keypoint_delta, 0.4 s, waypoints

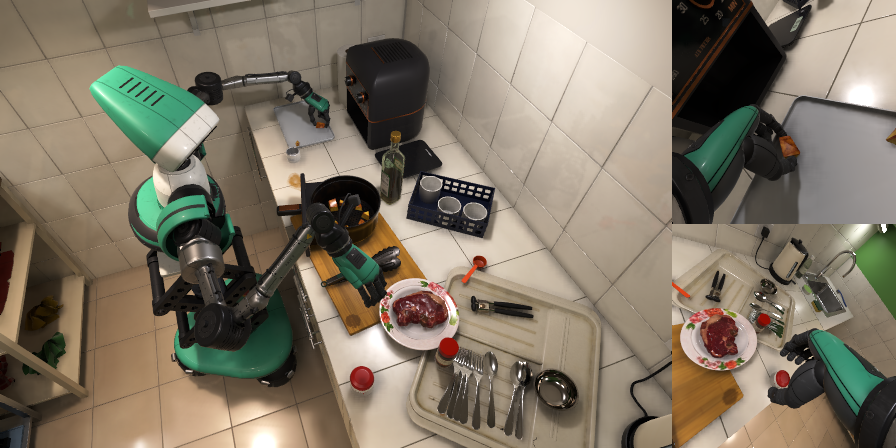R 35 861 514, -1 100 0, 81 0 -58, 54, tips 15 12 124, 21 81 126, 4 81 126, -12 82 122, -27 84 109. L -106 1105 1454, 0 100 -1, -95 0 30, 20, tips 15 -23 124, 15 -72 125, 6 -44 64, -10 -41 56, -21 -41 51. Base. Camera 1123, -3 77 63, 100 4 0

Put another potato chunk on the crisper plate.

R500500500t500500500i500500500r500500500l500500500 L501452500512500497485500505t501496500i501504500m500499500r500499500l500499500 B500500500
